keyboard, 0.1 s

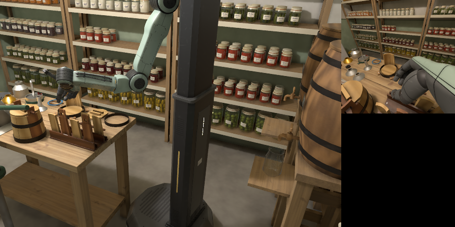R -562 596 1328, -53 83 18, 31 0 95, 25, tips 19 34 149, 30 78 150, 8 78 150, -13 48 80. Base. Camera 837, 1 45 89, 100 -3 0

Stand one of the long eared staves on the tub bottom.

> d4 f2 s14 e1 x1
